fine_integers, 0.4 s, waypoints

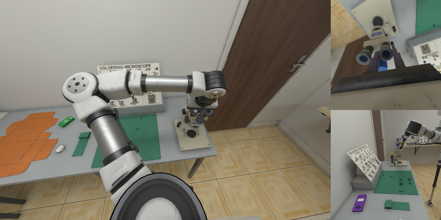R 600 -205 296, 41 -8 -91, 19 98 0, 35. Base. Camera 249 -10 679, 69 -9 -71, -13 -99 0
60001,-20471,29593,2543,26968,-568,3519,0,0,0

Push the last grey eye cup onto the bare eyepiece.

60424,-20635,28596,2554,27001,-586,0,2,-11,-4
